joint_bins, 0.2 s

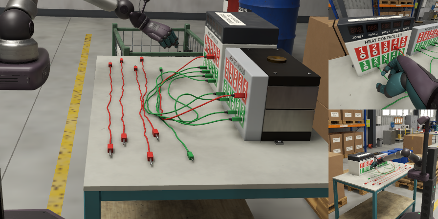R joints -82 63 -70 99 55 11 59, 617 277 132, 51 37 -78, 69 -71 12, 12, tips 15 27 124, 15 66 125, 7 43 74, -10 40 66, -21 39 60. Torso joints 680. Base. Camera 357 -1601 574, 12 93 -36, 99 -11 5

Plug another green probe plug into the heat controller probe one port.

147 103 160 132 119 109 106 33 128 128 128 128 128 128 128 128 128 128 128 128 128 128 128 128 128 128 128
